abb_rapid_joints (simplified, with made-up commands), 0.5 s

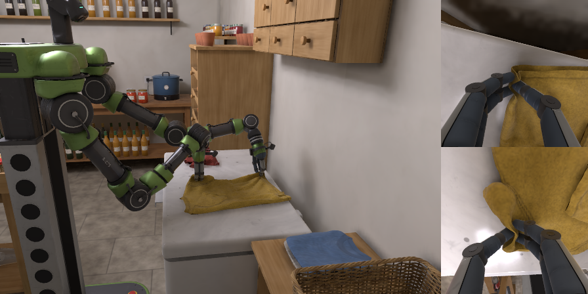R joints -32 23 102 34 -98 136, 493 113 893, 1 3 -100, -1 -100 -3, 0, tips 0 -9 145, 12 5 147, -12 5 147. L joints -2 51 52 35 -87 101, 785 139 890, 15 7 -99, 15 -99 -4, 0, tips 0 4 146, 12 -8 147, -12 -7 147. Torso joints 538. Base. Camera 392 -1189 1484, 14 94 -32, 99 -15 1
T_ROB_R: MoveAbsJ [-32.3,22.9,102.5,33.9,-97.8,135.7], v10, fine, tool0;
T_ROB_R: g_MoveTo 0.0;
T_ROB_R: Set_thumb [0.0,-8.6,144.9];
T_ROB_R: Set_index [11.5,5.2,147.0];
T_ROB_R: Set_middle [-11.5,4.9,146.9];
T_ROB_L: MoveAbsJ [-2.4,51.3,51.8,35.1,-86.8,100.9], v10, fine, tool0;
T_ROB_L: g_MoveTo 0.0;
T_ROB_L: Set_thumb [0.0,4.1,146.3];
T_ROB_L: Set_index [11.5,-8.4,147.4];
T_ROB_L: Set_middle [-11.5,-6.9,146.7];
Set_torso [538.0];
Set_base [0.0,0.0,0.0];

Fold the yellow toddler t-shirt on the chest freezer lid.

T_ROB_R: MoveAbsJ [-29.5,22.2,105.5,37.5,-99.2,135.2], v40, fine, tool0;
T_ROB_R: Set_thumb [0.0,18.9,128.3];
T_ROB_R: Set_index [11.5,-19.2,133.6];
T_ROB_R: Set_middle [-11.5,-18.5,134.1];
T_ROB_L: MoveAbsJ [-4.1,51.0,53.4,32.2,-86.5,101.9], v30, fine, tool0;
T_ROB_L: g_MoveTo 0.3;
T_ROB_L: Set_thumb [0.0,-12.2,137.3];
T_ROB_L: Set_index [11.5,4.6,141.4];
T_ROB_L: Set_middle [-11.5,4.1,141.7];
Set_base [0.2,0.0,0.0];
